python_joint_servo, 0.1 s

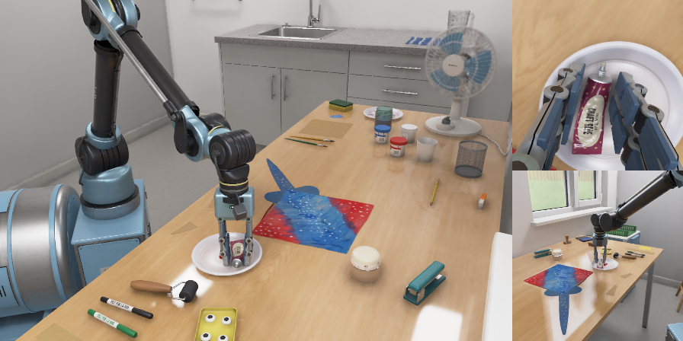R joints 60 26 123 -4 85 -134, 598 -621 31, -3 -11 -99, -96 27 0, 34. Camera 471 -1459 651, 19 88 -43, 97 -22 -3
arm.servo_j([1.041, 0.448, 2.143, -0.075, 1.485, -2.333])
arm.gripper.move(0.034)

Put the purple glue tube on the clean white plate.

pass
